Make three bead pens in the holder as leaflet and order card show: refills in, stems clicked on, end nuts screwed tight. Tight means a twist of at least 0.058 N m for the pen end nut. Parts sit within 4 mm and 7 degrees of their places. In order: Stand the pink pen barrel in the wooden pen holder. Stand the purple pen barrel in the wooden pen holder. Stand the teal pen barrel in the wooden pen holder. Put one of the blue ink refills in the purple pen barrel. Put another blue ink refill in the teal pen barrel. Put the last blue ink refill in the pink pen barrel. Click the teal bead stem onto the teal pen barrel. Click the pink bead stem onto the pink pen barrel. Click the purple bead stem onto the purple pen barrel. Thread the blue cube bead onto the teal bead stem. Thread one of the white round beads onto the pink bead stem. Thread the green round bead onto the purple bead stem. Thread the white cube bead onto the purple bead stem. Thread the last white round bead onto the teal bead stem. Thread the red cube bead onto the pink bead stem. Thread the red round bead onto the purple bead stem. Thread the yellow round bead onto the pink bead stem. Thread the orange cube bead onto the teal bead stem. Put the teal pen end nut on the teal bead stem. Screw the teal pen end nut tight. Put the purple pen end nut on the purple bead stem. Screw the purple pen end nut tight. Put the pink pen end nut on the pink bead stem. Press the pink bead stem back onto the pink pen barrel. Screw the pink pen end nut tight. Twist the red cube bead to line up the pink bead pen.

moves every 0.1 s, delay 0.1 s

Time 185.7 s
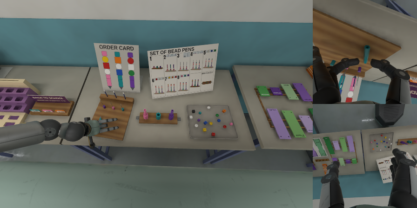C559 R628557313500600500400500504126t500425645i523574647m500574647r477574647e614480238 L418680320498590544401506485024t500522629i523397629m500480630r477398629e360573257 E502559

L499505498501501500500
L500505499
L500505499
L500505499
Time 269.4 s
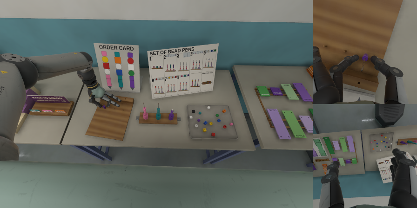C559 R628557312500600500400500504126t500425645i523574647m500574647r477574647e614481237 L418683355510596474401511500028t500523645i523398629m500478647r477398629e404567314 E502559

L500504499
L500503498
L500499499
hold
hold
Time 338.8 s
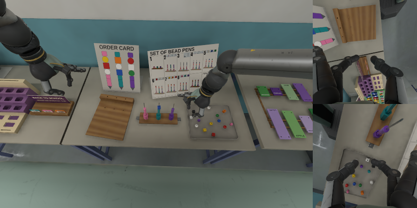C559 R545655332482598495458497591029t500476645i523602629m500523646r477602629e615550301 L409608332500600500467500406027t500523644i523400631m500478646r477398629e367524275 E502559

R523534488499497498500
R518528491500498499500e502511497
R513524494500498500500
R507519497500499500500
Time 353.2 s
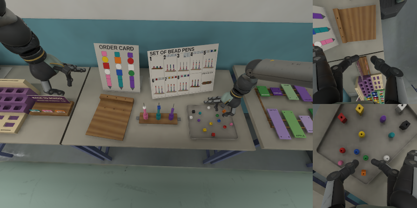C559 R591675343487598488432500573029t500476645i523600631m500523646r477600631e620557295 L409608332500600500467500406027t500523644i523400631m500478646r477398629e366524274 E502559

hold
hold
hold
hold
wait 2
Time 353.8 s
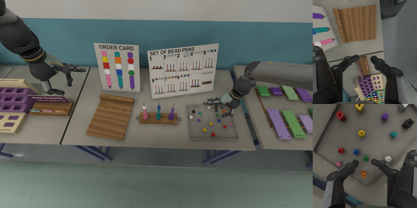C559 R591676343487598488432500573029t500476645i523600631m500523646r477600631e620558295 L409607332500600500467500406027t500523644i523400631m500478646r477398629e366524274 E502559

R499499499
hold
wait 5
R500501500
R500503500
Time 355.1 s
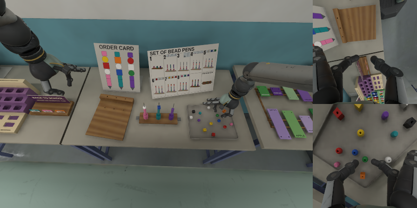C559 R591678344487598488431500573029t500476645i523600631m500523646r477600631e619560296 L409607332500600500467500406027t500523644i523400631m500478646r477398629e366524274 E502559

R500504500
R500505499
R500505499
R500505500
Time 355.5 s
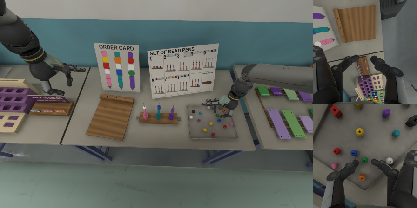C559 R591681344487598488431500573029t500476645i523600631m500523646r477600631e618561297 L409607332500600500467500406027t500523644i523400631m500478646r477398629e366524274 E502559

R500505500
R500505499
R501505499
R501504499
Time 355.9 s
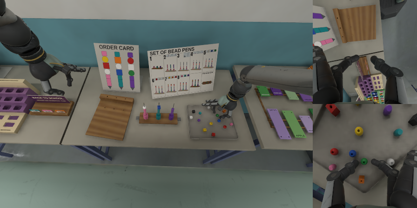C559 R591683345487598488431500573029t500476645i523600631m500523646r477600631e617563297 L409607332500600500467500406027t500523644i523400631m500478646r477398629e366524274 E502559

R500503498
R500499499
Rt500499500
hold
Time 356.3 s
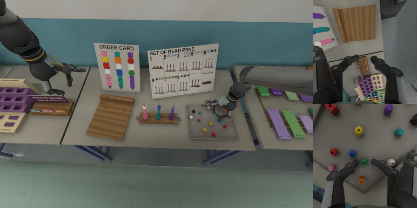C559 R591684345487598488431500573029t500476645i523600631m500523646r477600631e617563298 L409608332500600500467500406027t500523644i523400631m500478646r477398629e367524275 E502559

hold
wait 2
Rt500503500i500502498m500497500r500502498
Rt500507500m500494500
Rt500510500m500491500
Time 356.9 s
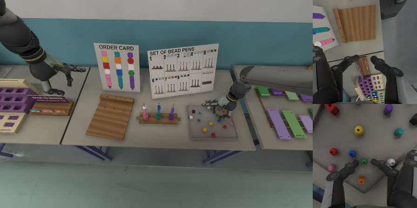C559 R591684345487598488431500573027t500476645i523600632m500522646r477600632e617563298 L409607332500600500467500406027t500523644i523400631m500478646r477398629e366524275 E502559

Rt500505500i500503497m500496500r500503497
Rt500503499i500502498m500495499r500502498
Rt500503499i500499500m500495499r500499500
Ri500499501r500499501
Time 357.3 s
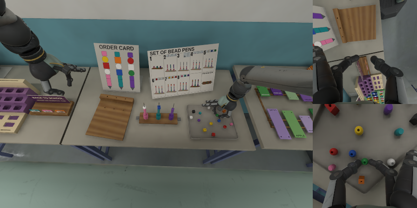C559 R591684345487598488431500573015t500483645i523599633m500515646r477599633e617563298 L409607332500600500467500406027t500523644i523400631m500478646r477398629e366524275 E502559

Ri500499500r500499500
R499492498t500503499i500500499
R499480498500501500500i500499500r500499500
R489469498500503500500i500496503r500495503
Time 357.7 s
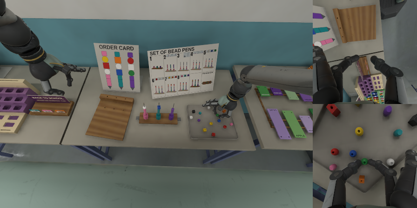C559 R591681344487598488431500573014t500483644i523595635m500515646r477596634e617563297 L409607332500600500467500406027t500523644i523400631m500478646r477398629e366524274 E502559

R470464496500505500500r500496503
R456462494500507500500
R449465494499508501500e495487507
R446466495499509501500e491488510
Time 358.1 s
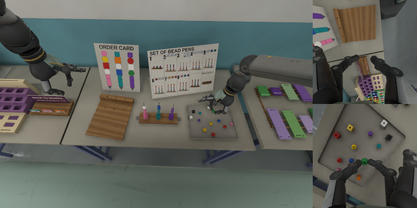C559 R577666343486598490438500578014t500483644i523592637m500515646r477592637e621556295 L409607332500600500467500406027t500523644i523400631m500478646r477398629e366524275 E502559

R446468495499510501500e488490513
R446467494498512501500
R448466495499514501500
R447466495499515500500
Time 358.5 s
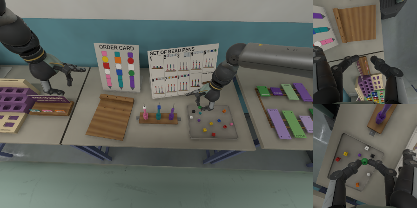C559 R553651340483598491452500588014t500483644i523592638m500515646r477592637e617551299 L409607332500600500467500406027t500523644i523400631m500478646r477398629e367524274 E502559

R450468495499515500500
R453471496499514500500e477490517
R459475496499512500500
R469484496500510500500
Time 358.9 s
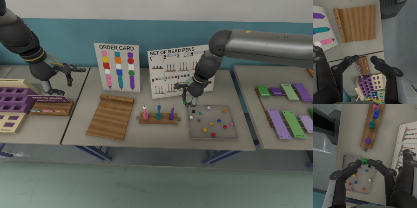C559 R532639338482598494472501596014t500483644i523592638m500515646r477592637e609548306 L409608332500600500467500406027t500523644i523400631m500478646r477398629e367524275 E502559

R479495497500508501500
R489501498500505501500
hold
hold
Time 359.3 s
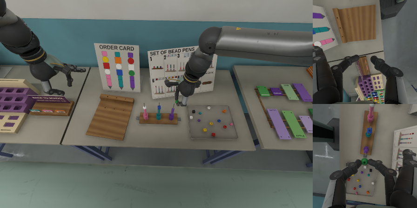C559 R524637337481598496482501598014t500483644i523592638m500515646r477592637e603547309 L409608332500600500467500406027t500523644i523400631m500478646r477398629e367524275 E502559

R501499499
hold
hold
hold
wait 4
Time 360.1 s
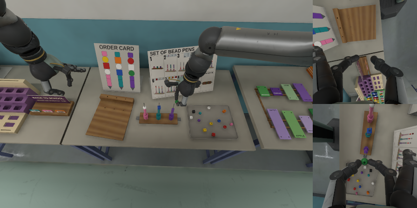C559 R524637338480598496482501598014t500483644i523592638m500515646r477592637e603548309 L409608332500600500467500406027t500523644i523400631m500478646r477398629e367524274 E502559

R502500499
hold
hold
R501499498i500499500m500495498r500499501
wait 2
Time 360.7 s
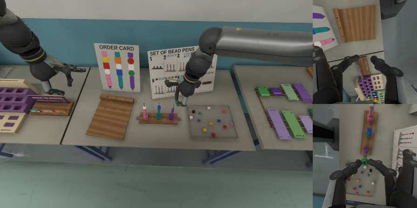C559 R524637337480598496482501598013t500483644i523591638m500515646r477592637e603548309 L409608332500600500467500406027t500523644i523400631m500478646r477398629e367524274 E502559

R497500499501500500500
R494502499503500500500
R493502499503500501500
R495501498502500501500
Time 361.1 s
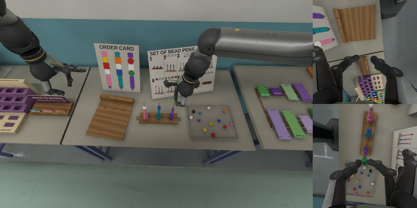C559 R523637338480598498482499598013t500483644i523590638m500514646r477591638e603548310 L409608332500600500467500406027t500523644i523400631m500478646r477398629e367524274 E502559

R498502499
R501504499501500500500
R502507499
R502509498
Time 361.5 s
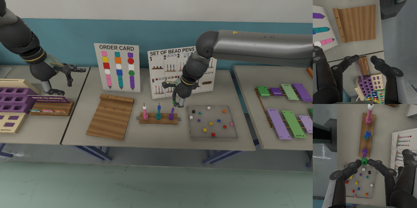C559 R521638338480598499482497598013t500483644i523590638m500514646r477591638e602549310 L409608332500600500467500406027t500523644i523400631m500478646r477398629e367524275 E502559

R501511499
R501512500
R501513499
R501514499
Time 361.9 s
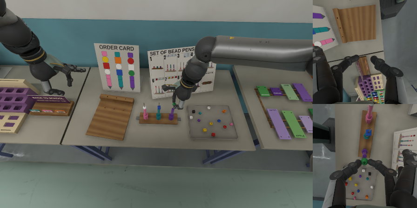C559 R521643338480598500482496598013t500483644i523590638m500514646r477591638e602552310 L409608332500600500467500406027t500523644i523400631m500478646r477398629e367524275 E502559

R500512499e496504502
R501511499
R501509499
R501507499
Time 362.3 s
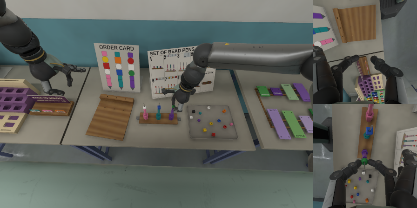C559 R521649338480598500482497598013t500483644i523590638m500514646r477591638e601554310 L409608332500600500467500406027t500523644i523400631m500478646r477398629e367524274 E502559

R501506499
R501505499
hold
hold
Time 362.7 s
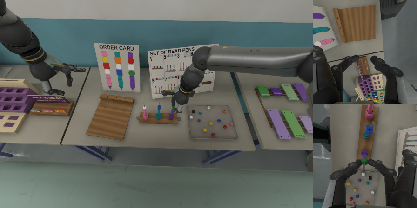C559 R521652338480598500482497598013t500483644i523590638m500514646r477591638e601556310 L409608332500600500467500406027t500523644i523400631m500478646r477398629e367524274 E502559

hold
Rt500501500m500498499
Rt500501500m500499500
Rt500499500m500501500
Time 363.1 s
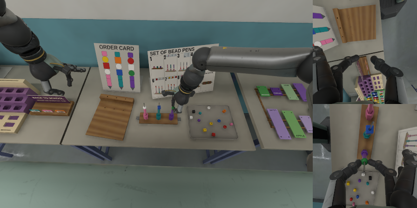C559 R521652338480598500482497598013t500483644i523590638m500514646r477591638e601556310 L409608332500600500467500406027t500523644i523400631m500478646r477398629e367524274 E502559

hold
Rt500498500m500501500
R501500499m500501500
Rt500496500m500504500
Rt500496500i500504497m500505500r500504497
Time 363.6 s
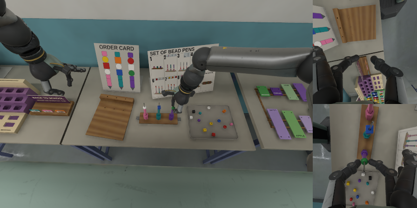C559 R521652338479598500482496598017t500481645i523590638m500516646r477591638e601556310 L409608332500600500467500406027t500523644i523400631m500478646r477398629e367524274 E502559

Ri500507495r500508494
Rt500498500i500507495r500509493
Ri500506496r500507494
Ri500504497m500501500r500505496
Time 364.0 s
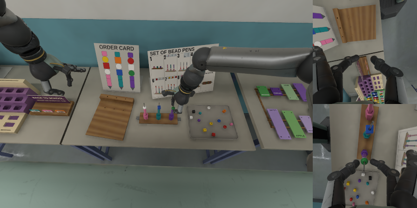C559 R521652338479598500482496598025t500478645i523597633m500521646r477599632e601556310 L409608332500600500467500406027t500523644i523400631m500478646r477398629e367524274 E502559

R501496499i500504497
R501490499
R500481499i500502498
R500471499
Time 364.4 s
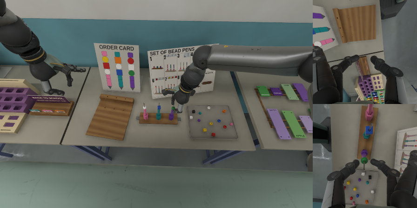C559 R521650338479598500482496598026t500477645i523602630m500521646r477603629e601555310 L409608332500600500467500406027t500523644i523400631m500478646r477398629e367524274 E502559

R507473500
R519485502500501500500
R530504503499503500500e517499490
R537525503500505500500e519509488
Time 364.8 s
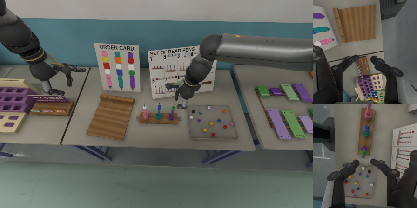C559 R525641339480598500482496598026t500477645i523602629m500521646r477603629e605551308 L409608332500600500467500406027t500523644i523400631m500478646r477398629e367524275 E502559

R538538502501507499500e518517486
R536542501501509499500e516521486
R533541499502510499500e514518487
R529538497502510498500e511520488
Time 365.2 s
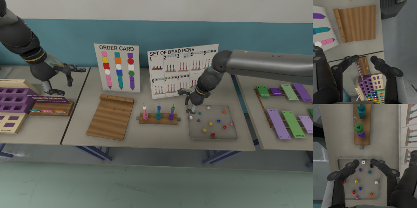C559 R541658341481598503495496600026t500477645i523602629m500521646r477603629e613556302 L409608332500600500467500406027t500523644i523400631m500478646r477398629e366524275 E502559

R522530498502508498500e507516491
R517528498501505499500e502515495
R511525498501503499500e500513497
R505520499501502500500e497510500
